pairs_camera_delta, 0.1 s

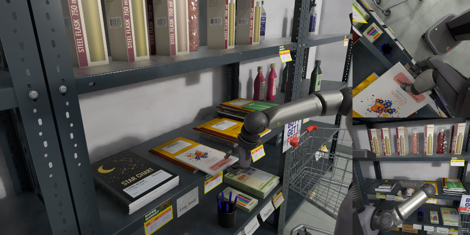R 190 159 878, -57 34 75, 41 91 -9, 27, tips 12 20 104, 17 59 106, 3 59 105, -11 59 102. Base. Camera 459, -5 -95 -32

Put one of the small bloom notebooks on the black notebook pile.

position x=-14 y=-3 z=+10 rotation rx=+0.3 ry=+0.6 rz=+0.1 grip=+1 thumb thumb_x=+0 thumb_y=+0 thumb_z=+0 middle middle_x=+0 middle_y=+0 middle_z=+0 ring ring_x=+0 ring_y=+1 ring_z=+0 | base forward=+0 left=+0 turn_left=+0.0
